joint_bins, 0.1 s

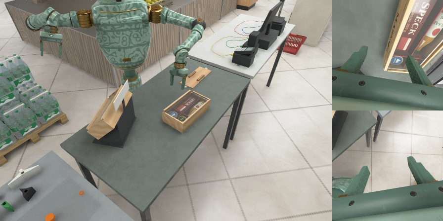R joints 96 83 -68 130 -145 122 -16, 391 -404 415, 46 -21 -86, 21 -92 34, 80. L joints 78 64 -91 105 95 -72 14, 474 314 171, 25 -14 -96, 75 65 10, 80. Torso joints 458. Base. Camera 1613 90 1020, -73 9 -68, 14 99 -2

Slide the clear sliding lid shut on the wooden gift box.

128 128 128 128 128 128 128 185 134 132 127 145 126 112 146 198 128 128 128 128
